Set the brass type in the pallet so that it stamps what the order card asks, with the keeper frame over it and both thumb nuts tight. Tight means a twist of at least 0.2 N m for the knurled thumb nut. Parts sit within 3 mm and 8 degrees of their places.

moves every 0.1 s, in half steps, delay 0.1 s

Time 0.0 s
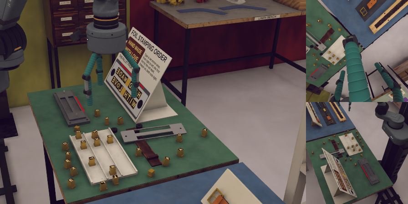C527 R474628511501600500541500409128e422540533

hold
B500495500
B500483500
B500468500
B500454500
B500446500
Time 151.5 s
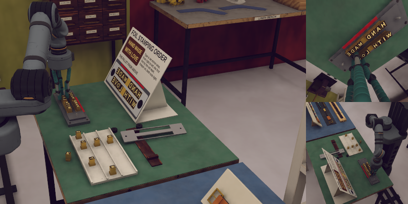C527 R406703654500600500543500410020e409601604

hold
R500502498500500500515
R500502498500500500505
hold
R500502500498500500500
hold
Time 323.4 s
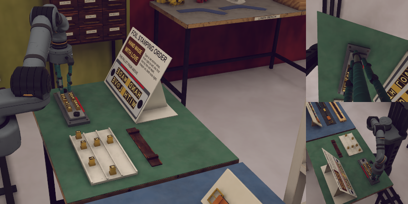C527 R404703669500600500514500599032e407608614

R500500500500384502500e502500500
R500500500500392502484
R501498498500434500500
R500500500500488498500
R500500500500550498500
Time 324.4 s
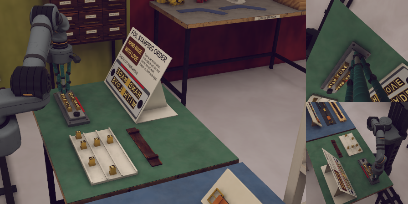C527 R405703669500600500489500599023e407608614

R498500499500618498500
R498500499500618498500
R498500499501618498500
R498500499502618500500e502510491
R498500499502616500500
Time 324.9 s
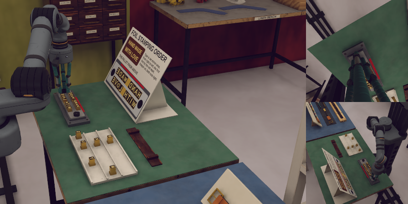C527 R405703669500600500584500555023e407609614

R498500500500616500500
R498500500500616500500
R498500500502616500500
R498500500502618500500
R500500500501618498500e500516494
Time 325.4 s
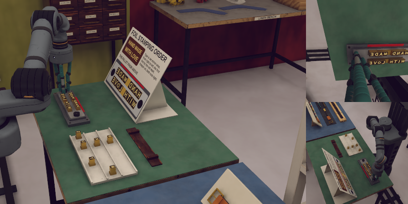C527 R405703669500600500587500451023e408611613

R500500500501618498500
R500500500501618498500
R500500500502618500500
R500500500501618498500
R500500500501618498500
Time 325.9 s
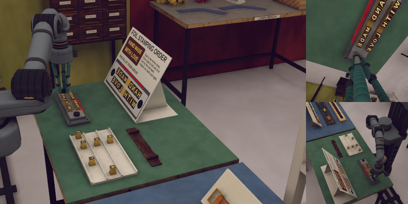C527 R405703669500600500495500400023e408615612

R500500500500618498500
R500500500500618498500
R500500500500618498500e500518494
R500500498501618498500
R500500498501610498500
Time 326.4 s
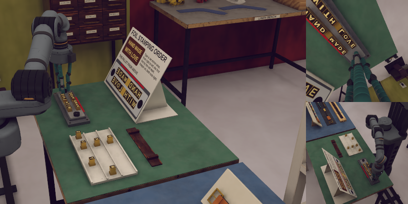C527 R404703669500600500409500459023e408618612

R500500498500568500500
R500500498498524500500
hold
hold
R500500498500496500515
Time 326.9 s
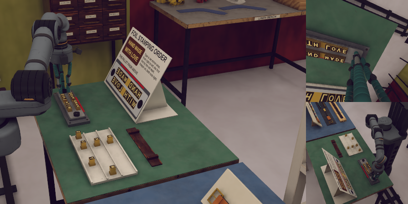C527 R404703669500600500401500510023e408619611

R500500498500486500509
R500500498498446500500
R500500500498406500500
R500502502498388500500
R502500501500386500500
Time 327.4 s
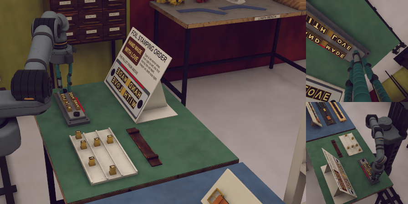C527 R404703669500600500404500473032e408618612

R500498500500386502500
R500500500500386502500e502494500
R500500500500384500500
R500500500500384500500
R500500500498386500500
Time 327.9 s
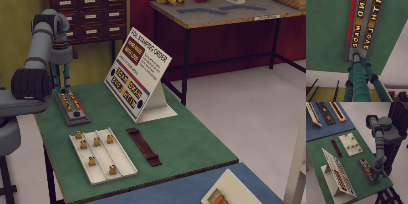C527 R405703669500600500478500402032e408615612

R500500500498386500500
R500500500498384500500
R500498500500384502500e501496498
R500498500500386502500
R500500498498386500500
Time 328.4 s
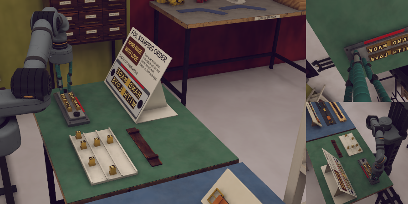C527 R405703669500600500582500443032e408612613

R500500500498386500500
R500500502500394500491
R500500502500434500500
hold
hold
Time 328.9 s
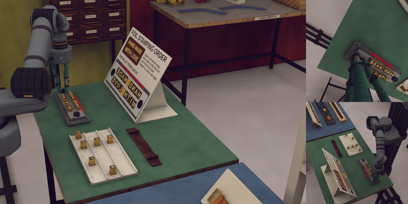C527 R404703669500600500598500522025e407610614

R500500498500508500487
R500500498500546500500
R500500498500590500500
R500500498500612500500e503512495
R500500498500616500500
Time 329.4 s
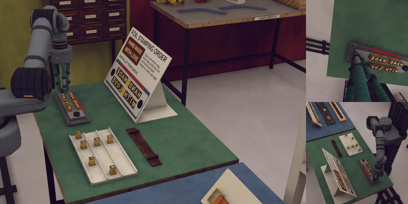C527 R405703669500600500599500488024e407610614

R500500498500618500500
R500500498500618498500
R500500498501616498500
R500500498501616498500e500516492
R500500498500616498500
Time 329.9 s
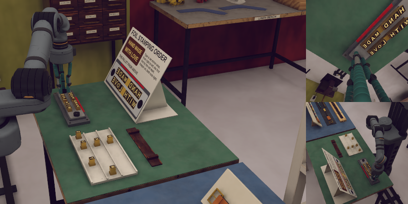C527 R405703669500600500536500407023e408613613

R500500498500616498500
R500500498500616498500
R498500499500616498500
R498500499500618498500
R498500499500618498500
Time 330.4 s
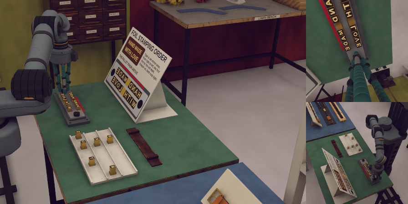C527 R405703669500600500435500424023e408616612

R498500499500620498500
R498500499502614500500
R500500500502574500500
R502500500500532500500
hold
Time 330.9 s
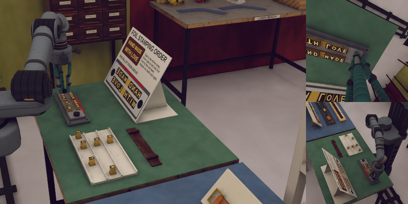C527 R404703669500600501400500508024e408618611

hold
R500500498498502500515
R500500498498502500512
hold
hold
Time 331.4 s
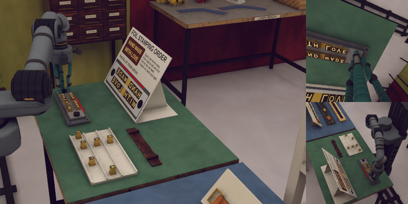C527 R404703669500600500401500511031e408618611

hold
hold
hold
R500490500
R496476499
R491442496e495472489
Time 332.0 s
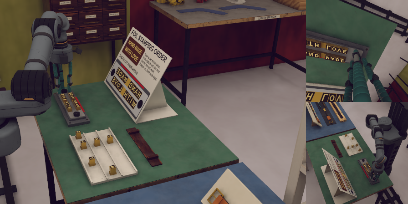C527 R404701669500600500401500511035e408618612

R484412494500500500524
R482396492
R482400494
R486430495
R493464498
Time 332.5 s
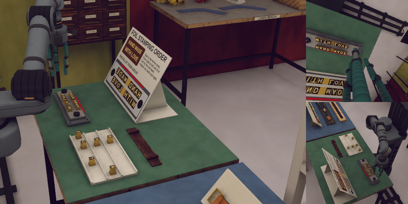C527 R400678667500600501401500511052e406606609

R498486499
hold
hold
hold
hold
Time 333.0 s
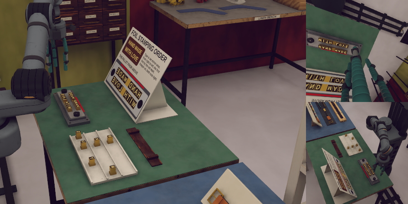C527 R400675667500600500401500511059e405603609

hold
hold
hold
hold
hold
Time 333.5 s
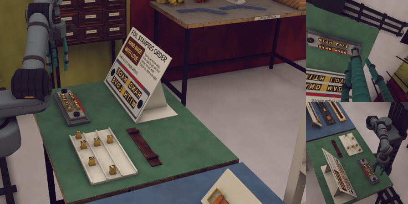C527 R400675667500600500401500511059e405603609

done
